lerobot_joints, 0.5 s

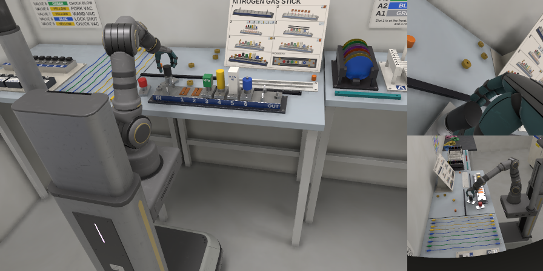R joints 21 9 39 105 -45 51 74, 509 54 930, 0 0 -100, 84 -54 0, 48, tips 13 9 105, 18 69 106, 4 69 105. Torso joints 427. Base. Camera -613 -476 1509, 74 27 -62, 27 -96 -9
{"j1.pos": 20.6, "j2.pos": 9.0, "j3.pos": 39.4, "j4.pos": 105.2, "j5.pos": -45.0, "j6.pos": 50.7, "j7.pos": 74.1, "grip.pos": 59, "thumb_x.pos": 12.8, "thumb_y.pos": 8.8, "thumb_z.pos": 104.7, "index_x.pos": 17.6, "index_y.pos": 68.7, "index_z.pos": 105.5, "middle_x.pos": 3.6, "middle_y.pos": 69.3, "middle_z.pos": 105.2, "t1.pos": 427.0, "forward.pos": 0.0, "left.pos": 0.0, "turn_left.pos": 0.0}

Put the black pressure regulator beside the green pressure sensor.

{"j1.pos": 20.6, "j2.pos": 9.0, "j3.pos": 39.4, "j4.pos": 105.1, "j5.pos": -45.0, "j6.pos": 50.7, "j7.pos": 74.1, "grip.pos": 37, "thumb_x.pos": 12.9, "thumb_y.pos": 17.3, "thumb_z.pos": 104.7, "index_x.pos": 17.5, "index_y.pos": 57.7, "index_z.pos": 105.5, "middle_x.pos": 3.7, "middle_y.pos": 59.2, "middle_z.pos": 105.2, "t1.pos": 427.0, "forward.pos": -0.1, "left.pos": -0.1, "turn_left.pos": 0.0}
